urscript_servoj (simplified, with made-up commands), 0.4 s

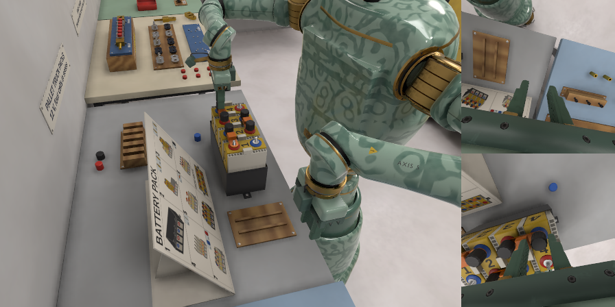R joints 83 56 -80 133 -135 115 52, 352 -211 201, 0 0 -100, -25 -97 0, 33. L joints 119 70 -118 129 121 -96 77, 364 301 216, 0 0 -100, 17 99 0, 32. Torso joints 354. Base. Camera 675 588 772, -30 -67 -68, -91 40 1
right: servoj([1.4463, 0.9719, -1.4011, 2.3147, -2.3547, 2.0134, 0.9114])
right: rq_move(179)
left: servoj([2.0767, 1.2143, -2.0592, 2.2575, 2.1068, -1.6716, 1.3436])
left: rq_move(181)
set_torso([0.354])
set_base([0.000, 0.000, 0.0000])

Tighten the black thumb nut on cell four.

right: servoj([1.5769, 0.9789, -1.5481, 2.3122, -2.2667, 1.8990, 0.0096])
set_base([0.000, 0.000, 0.0002])
